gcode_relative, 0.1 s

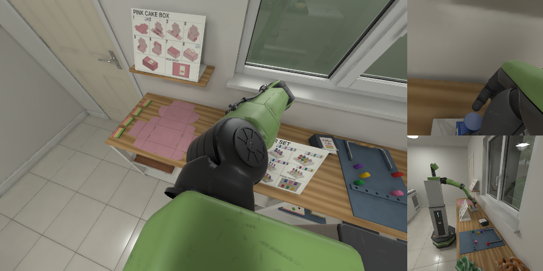R 70 -741 865, 37 -9 -92, -33 -94 -4, 20, tips 14 22 124, 15 71 125, 7 44 74, -10 40 66. Base. Head -72 56. Camera 72 -68 1585, 17 -53 -83, -95 -31 0

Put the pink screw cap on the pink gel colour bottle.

G91 G1 X0.1 Y-0.1 Z3.9 A2.1 B0.1 C2.3 S20.3
